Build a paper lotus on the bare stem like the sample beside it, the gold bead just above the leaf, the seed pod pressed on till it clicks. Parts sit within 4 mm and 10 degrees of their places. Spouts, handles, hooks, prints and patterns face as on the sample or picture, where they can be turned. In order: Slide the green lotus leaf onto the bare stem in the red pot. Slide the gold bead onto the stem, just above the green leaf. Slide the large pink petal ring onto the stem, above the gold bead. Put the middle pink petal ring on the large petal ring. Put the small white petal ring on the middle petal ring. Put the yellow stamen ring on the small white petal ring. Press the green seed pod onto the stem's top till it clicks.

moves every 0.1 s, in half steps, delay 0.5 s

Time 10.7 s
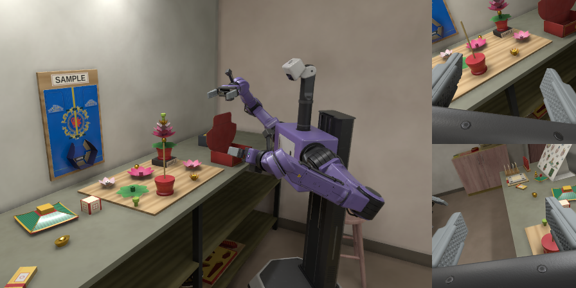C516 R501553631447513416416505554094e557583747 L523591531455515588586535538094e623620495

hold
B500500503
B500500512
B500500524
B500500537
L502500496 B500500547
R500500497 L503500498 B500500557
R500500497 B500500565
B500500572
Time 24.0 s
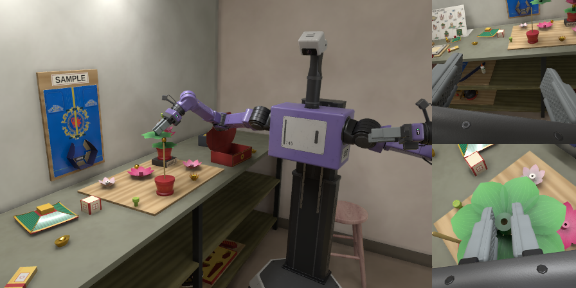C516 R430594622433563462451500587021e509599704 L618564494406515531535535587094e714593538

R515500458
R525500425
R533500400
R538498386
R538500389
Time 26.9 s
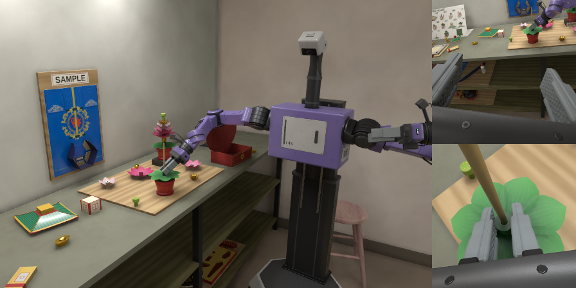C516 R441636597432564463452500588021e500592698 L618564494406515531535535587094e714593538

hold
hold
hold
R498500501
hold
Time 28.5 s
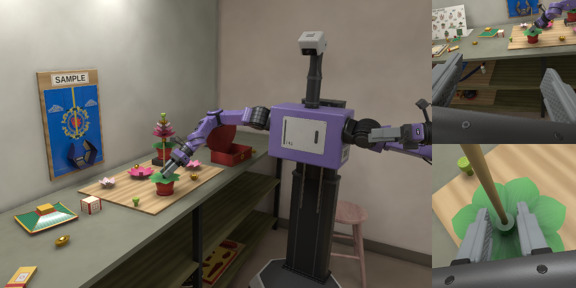C516 R441638597432564464453500588032e500592698 L618564494406515531534535587094e714593538

R445498592499540496500e520504520
R425506605501544494500e518504516
R417512608501544494503
R413514609501544494500
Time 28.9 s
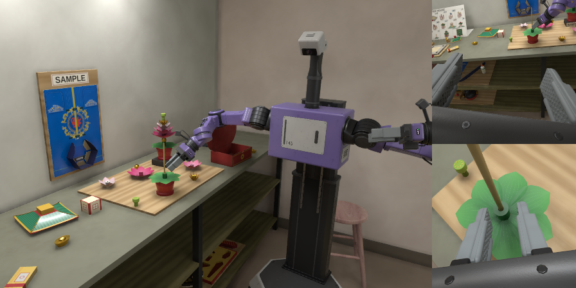C516 R447631602429565472464500593032e502593700 L618564494406515531534535587094e714593538

R411516608499544496500
R413516609499544496500
R413516609500544497500
R414516608500544497500
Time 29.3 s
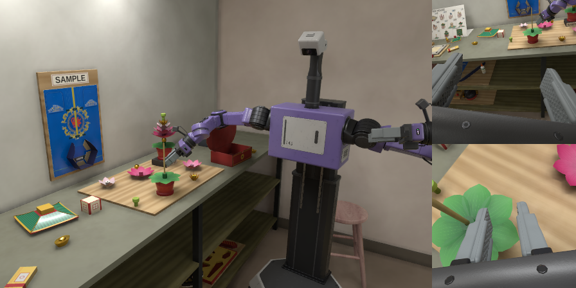C516 R440630615426566486483502599032e506594703 L618564494406515531535535587094e714593538

R414518608502544496506
R414520608501544494500
R414520608501544494500
R414522608499544496500
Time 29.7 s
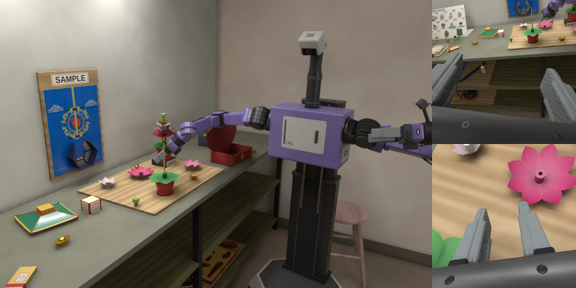C516 R426632632428569504508502600035e507595704 L618564494406515531534535587094e714593538

R416524607499542496500
R419526601500540497500
R426530594500538497500
R440530575502530499500
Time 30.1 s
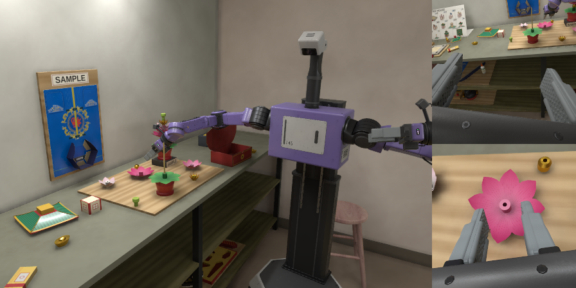C516 R413635650432571521531501595041e505594702 L618564494406515531534535587094e714593538

R456528555500522500500
R475520530500512500500
hold
R495502504500502500500
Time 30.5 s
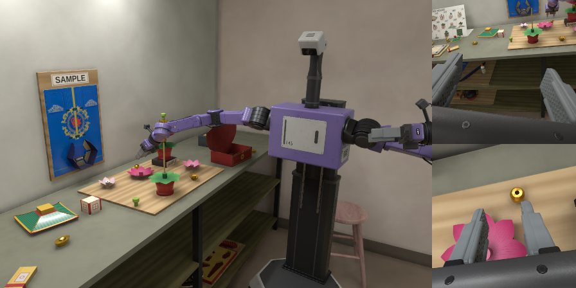C516 R399639667441573536553501585041e499591697 L618564494406515531534535587094e714593538

R498500501
hold
hold
R499518498500500500495
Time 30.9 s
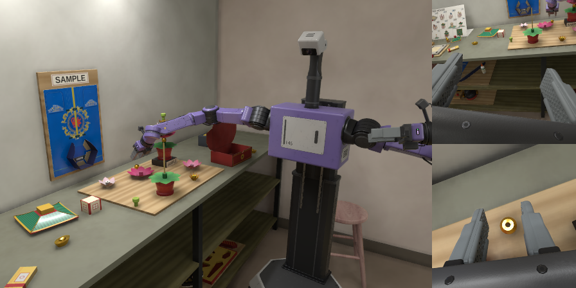C516 R391644677448573544564500577041e494586690 L618564494406515531534535587094e714593538

R500536497
R500552497
R500558500
R500556500
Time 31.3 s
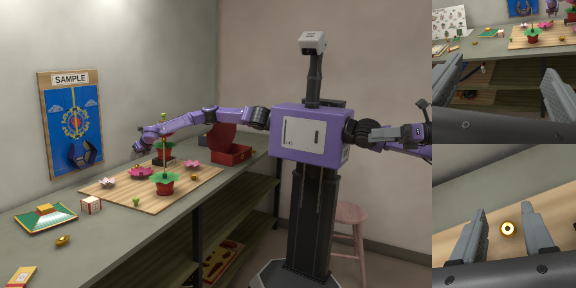C516 R391644678448573544565500576041e493585689 L618564494406515531534535587094e714593538

R500548500
R500530500
hold
hold
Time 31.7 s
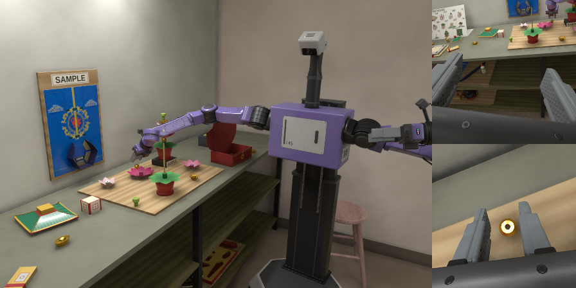C516 R391649677448573544565500576036e492585687 L618564494406515531534535587094e714593538

hold
hold
R500500500500500500487
hold
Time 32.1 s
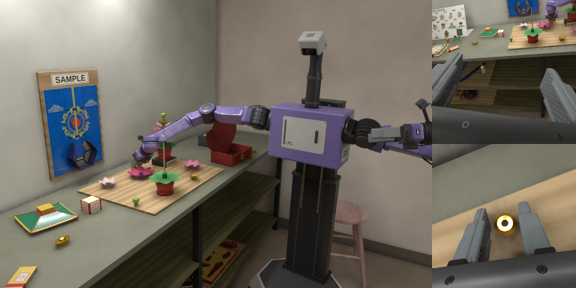C516 R391657677448573545565500576036e490584684 L618564494406515531534535587094e714593538

hold
R502500499500500500496
R502490499500498500500
R502470499500492500500
R506446488500484500500
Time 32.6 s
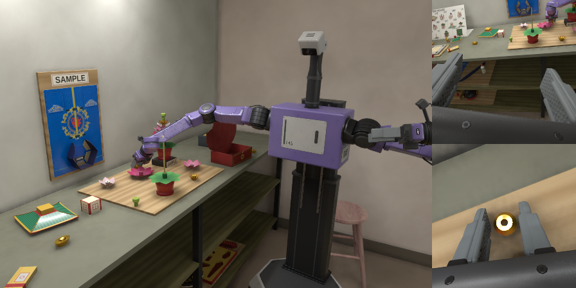C516 R391657677448573544565500576027e490584683 L618564494406515531534535587094e714593538

R516422472500476500500
R529406452500470500500
R541400435500466500500
R548402422501466502500
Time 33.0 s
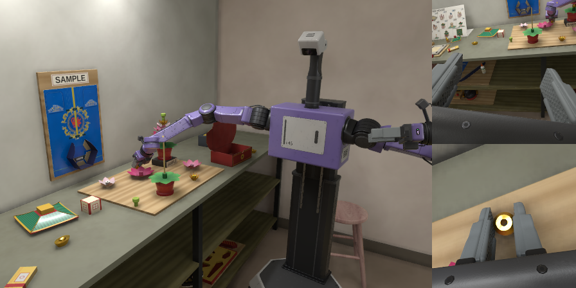C516 R391657677448573544565500576025e490584684 L618564494406515531534535587094e714593538

R555406414501466502500
R556412410501466502500
R560416405500464500500
R562420403500466500500
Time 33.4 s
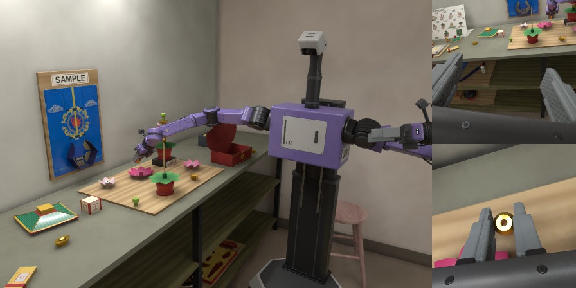C516 R394645672443574537554500584025e495588692 L618564495406515531535535587094e714592538

R562422401499466498500
R563426399499466498500
R564428397500466500500
R565428395500466500500
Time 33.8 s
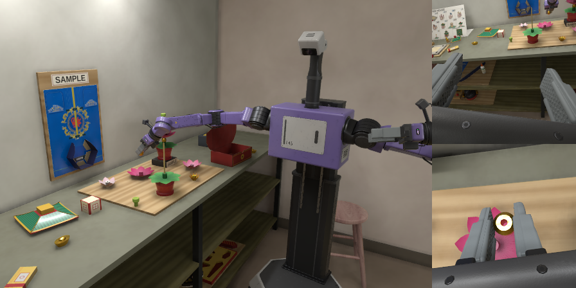C516 R402630659437573526537500593025e501592698 L618564494406515531535535587094e714592538

R565430395502466499500
R567430397502466499500
R567434397500466500500
R568436396499468498500
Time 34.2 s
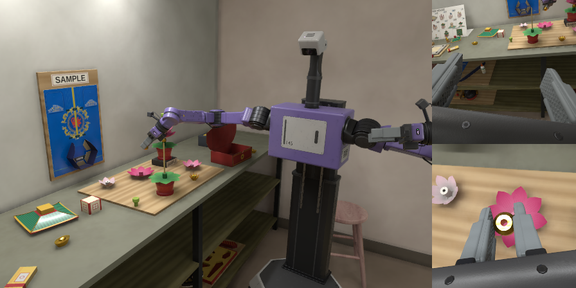C516 R411618643433573513519500598025e502592699 L618564494406515531535535587094e714592538

R567438394499468498500
R567444394499470498500
R567452397500472500500
R560464408500476500500
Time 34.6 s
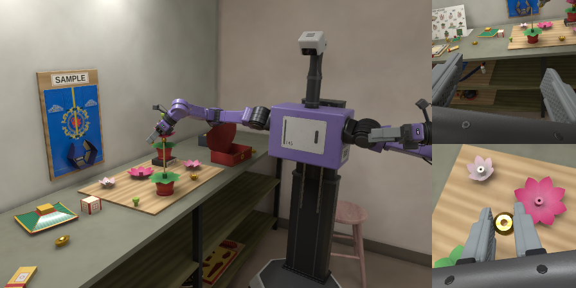C516 R422607627432573501501500600025e499590697 L618564494406515531534535587094e714593538

R550478425500482500500
R533490448
R519498472500494500500
hold
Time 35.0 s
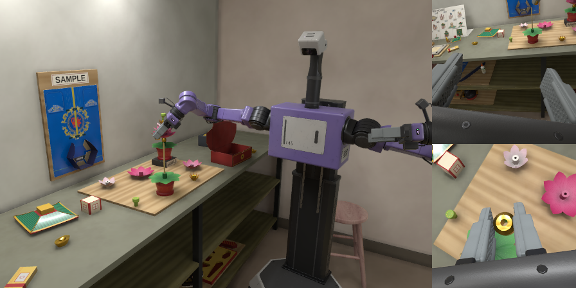C516 R432597610433573489484500599025e495585692 L618564494406515531534535587094e714593538

hold
hold
R500500500
R500502500
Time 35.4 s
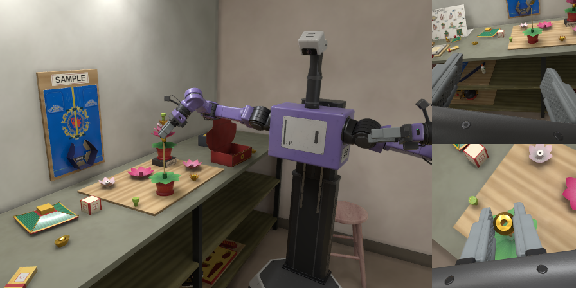C516 R440593598434573483475500597025e492579687 L618564494406515531534535587094e714593538

R500510500
R500522500
R500530500
R498536501
R498548501
R500564500
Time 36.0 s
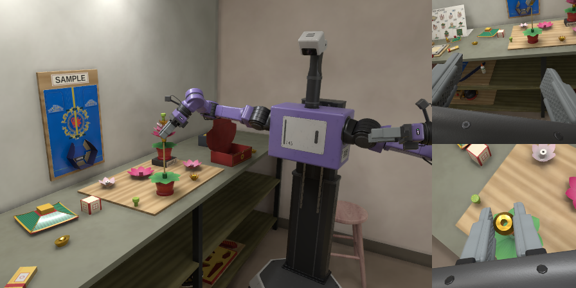C516 R441594598434573483474500597025e491579686 L618564494406515531534535587094e714593538

R502586499
R500600500
R500608500
R502610499
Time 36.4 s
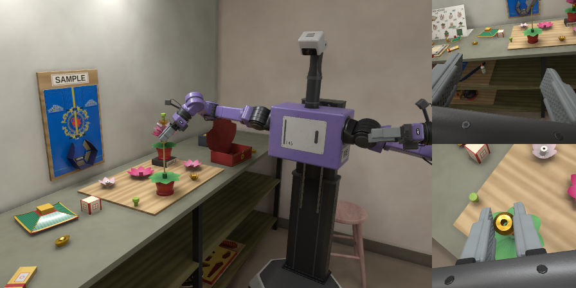C516 R440598598434573483474500597025e492580687 L618564494406515531534535587094e714593538

R503604500
R501594502
R500574500
R500554500
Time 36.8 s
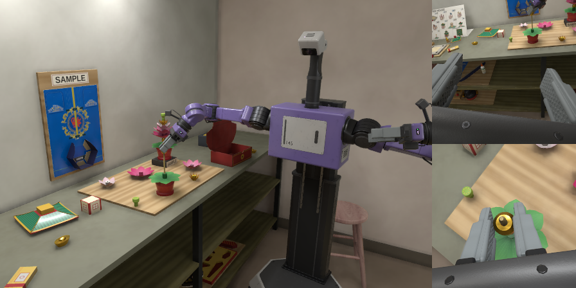C516 R440612598434573483474499597025e493582688 L618564494406515531535535587094e714593538

R500530500
hold
hold
hold
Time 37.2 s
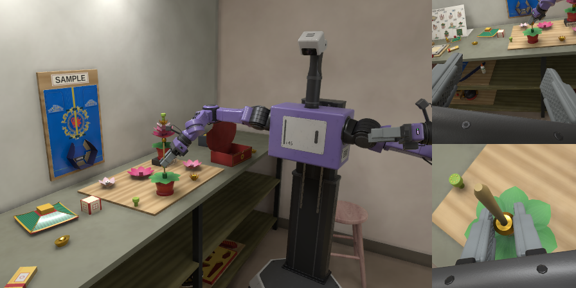C516 R440628598434573483474500597025e493584689 L618564494406515531535535587094e714593538

hold
R500500500500500500510
hold
hold
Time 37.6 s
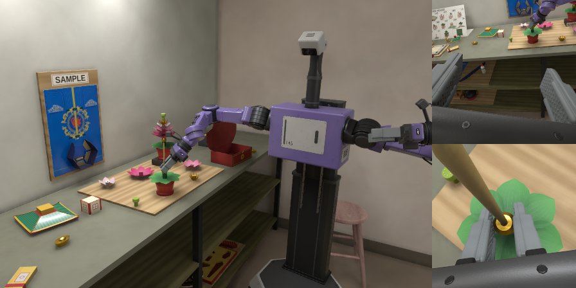C516 R440633598434573483474500597025e493585689 L618564494406515531534535587094e714593538

hold
hold
hold
R517484505
R533470510498502501500
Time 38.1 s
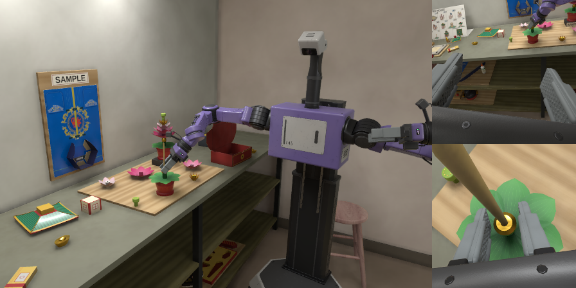C516 R440633598434573483474500597035e493585689 L618564494406515531534535587094e714593538

R545454518500504503500
R544452527498506504500
R517464545499506506500e527516535
R484482561499506506500
R445504579499506506500
R419518591499508506500
R403528599499508506500
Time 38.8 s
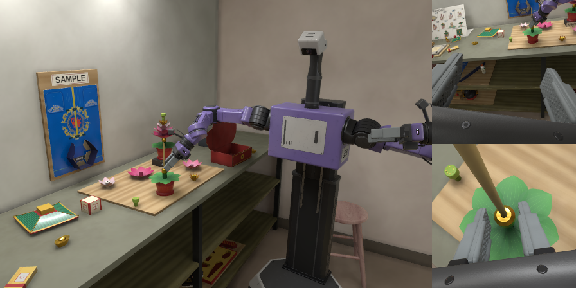C516 R444630599434573483475500597035e495586691 L618564494406515531535535587094e714593538

R399532602499508506500
R397534601499508506500
R397536601498508507500
R397538601498508507500
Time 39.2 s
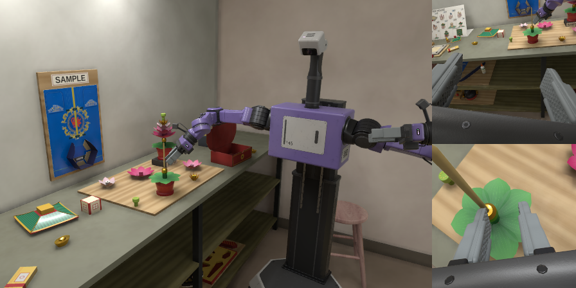C516 R444625607431571484478500597035e500589698 L618564494406515531535535587094e714592538

R398540600498506507500
R403544597499506506500e507504505
R409546589499506506500e500502500
R429546571499506506500
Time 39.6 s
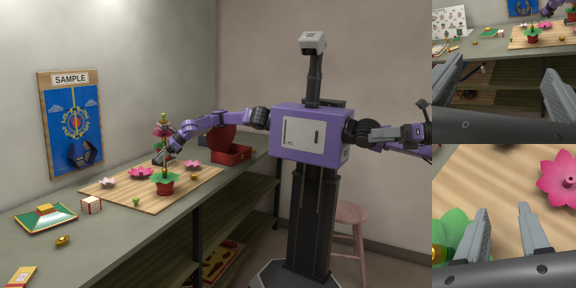C516 R428630623429569487482500598035e507594704 L618564494406515531535535587094e714593538

R448542551
R471528528
hold
R497506505
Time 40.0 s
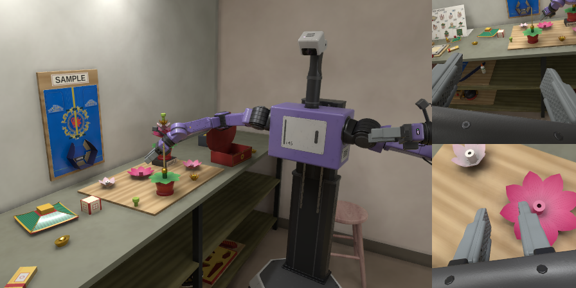C516 R412636639426566489486500599035e510597706 L618564494406515531534535587094e714593538

hold
R500500500
hold
R500508500500500500496
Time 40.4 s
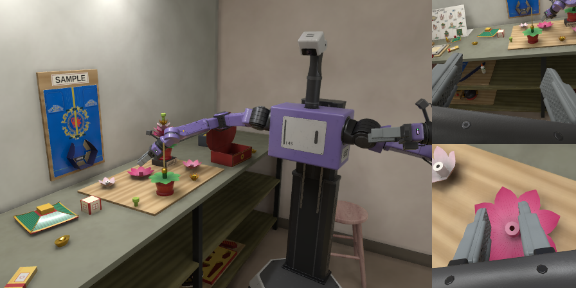C516 R402643648424565491488500599035e509597705 L618564494406515531534535587094e714593538

R500522500
R500538500
R500552500
R500554500
R500550500
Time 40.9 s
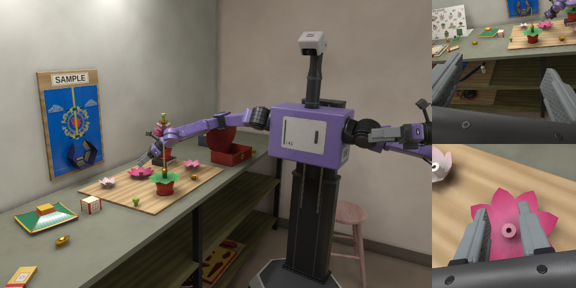C516 R402644649424564491488500599035e509597705 L618564494406515531534535587094e714593538

R500536500
hold
hold
hold
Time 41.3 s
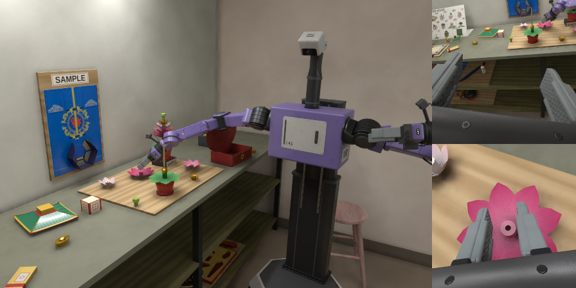C516 R402649649424564491488500599031e509598705 L618564494406515531534535587094e714593538

hold
R500500500500500500487
hold
hold
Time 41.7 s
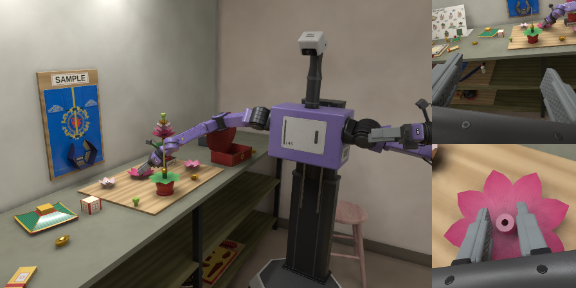C516 R402655649424564491488500599031e508598704 L618564494406515531534535587094e714593538

hold
R502490499
R502470499500498500496
R505440493500496500505
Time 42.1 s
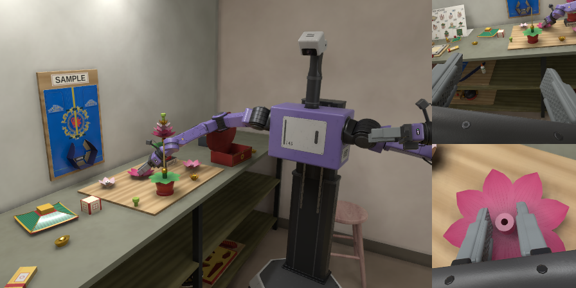C516 R402655649424564491488500599026e508598704 L618564494406515531534535587094e714593538

R512410483500492500500
R522390470500490500500
R531378458501488502500
R539378449501488502500
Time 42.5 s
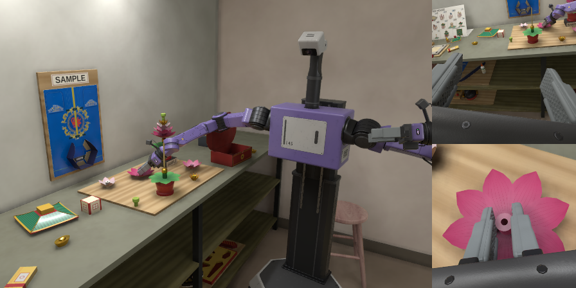C516 R402655649424564491488500599020e508598704 L618564494406515531534535587094e714593538

R546378441500488500500
R549382436500490500500
R551384432500490500500
R553388428500488500500
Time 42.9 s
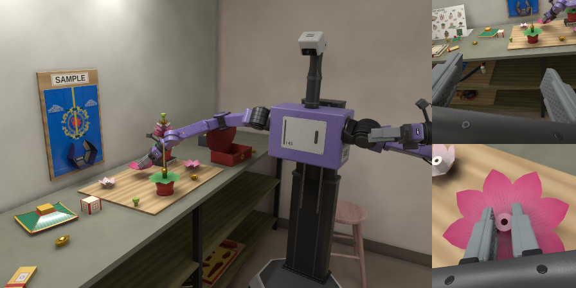C516 R403644647424564488485500599020e510597706 L618564494406515531535535587094e714593538

R556392426500488500500
R560398420500488500500
R563404418500488500500
R568414411500488500500
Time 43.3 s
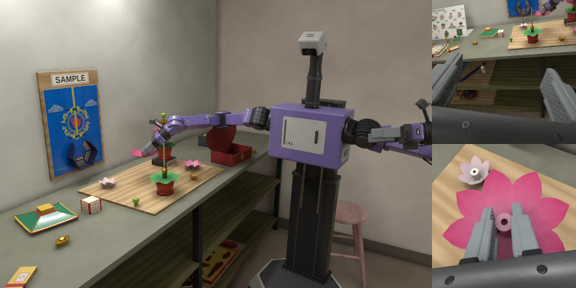C516 R410624638425564484479500598020e510596707 L618564494406515531534535587094e714593538

R573426405500488500500
R576442400502488499500
R578460398500490500500
R570478407500492500500
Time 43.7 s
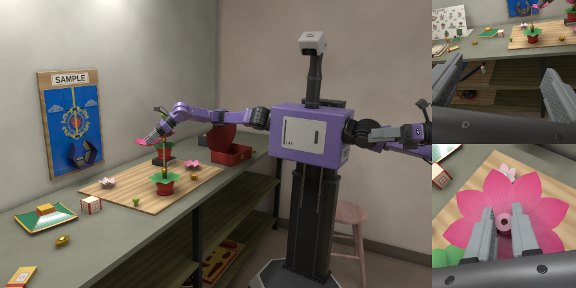C516 R419607627426564479473500596020e507593704 L618564494406515531534535587094e714593538

R558492424500494500500
R539500449
R522502473
hold
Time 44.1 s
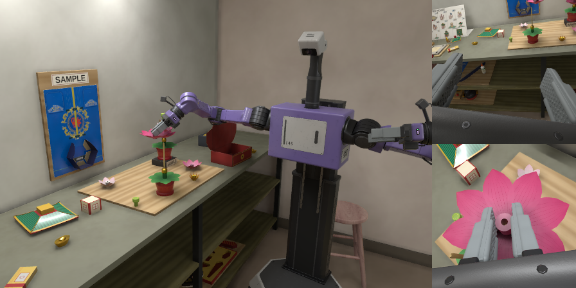C516 R430594612427564474467500594020e501588699 L618564494406515531534535587094e714593538

hold
hold
R500500500
hold
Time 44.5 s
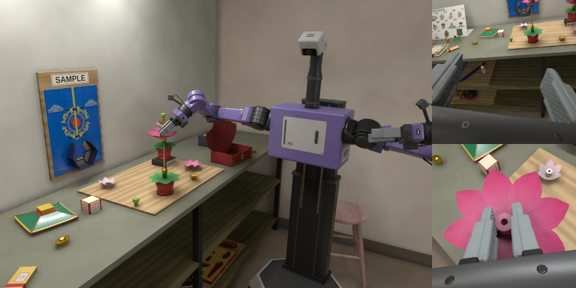C516 R440592599428564472463499593020e495583692 L618564494406515531534535587094e714593538

R500506500
R500518500
R500528500500498500500
R500534500
R500546500
R500564500
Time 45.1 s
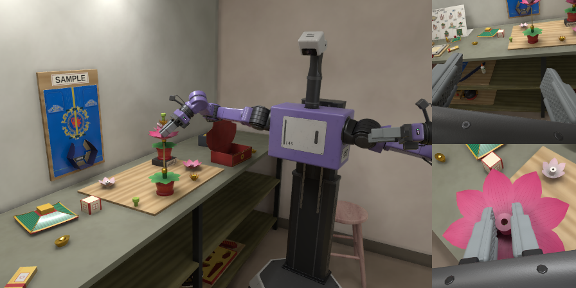C516 R441592597429564472463500593020e495583691 L618564494406515531534535587094e714593538

R500584500
R500602500
R500608500
R501606502
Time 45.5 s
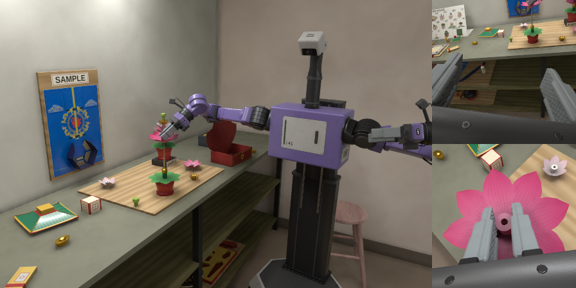C516 R441596597429564471462500593020e495584692 L618564494406515531534535587094e714593538

R503590500
R503570500
R502546499
hold
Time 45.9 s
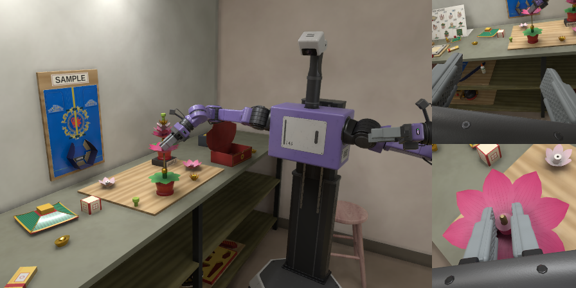C516 R441609598429564471462499593020e497586694 L618564494406515531535535587094e714593538

hold
hold
hold
R500500500500500500510
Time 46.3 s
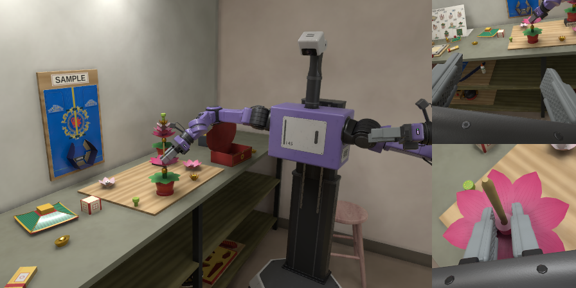C516 R441623598429564471462500593020e498587695 L618564494406515531535535587094e714593538

hold
hold
hold
hold
hold
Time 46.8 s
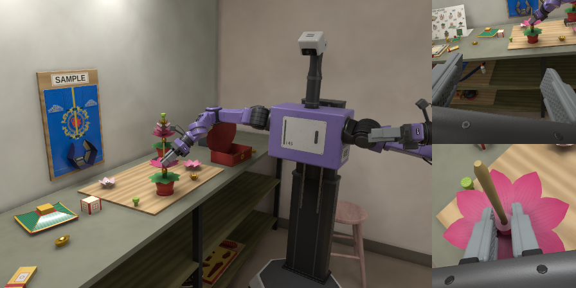C516 R441625598429564471462500593020e498587695 L618564494406515531535535587094e714593538

hold
R515486506499508498500
R528474513499516498500
R543458522499524498500
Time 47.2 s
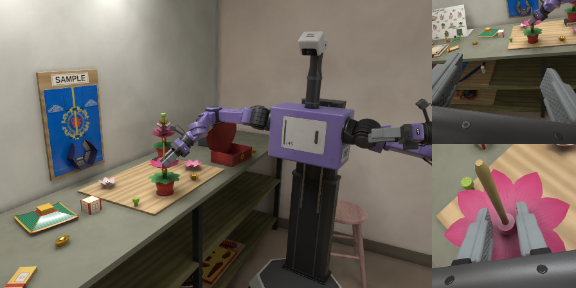C516 R441625597429564471462500593030e498587695 L618564494406515531534535587094e714593538

R550452532500530497500
R542460544500534497500
R528474555500536497500
R508496578500538497500e517500522
R492512600500542497504
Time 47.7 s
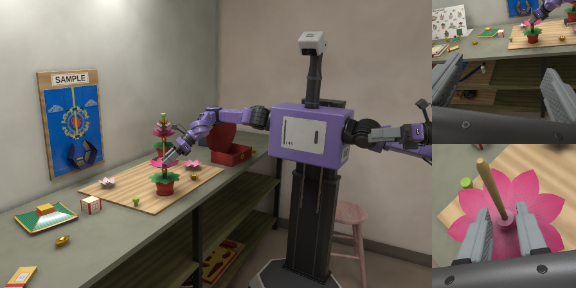C516 R443623599428564474466500594030e498587695 L618564494406515531534535587094e714593538

R484524619500546497500
R483530628499550496500
R486532628499550496500
R490534627499550496500
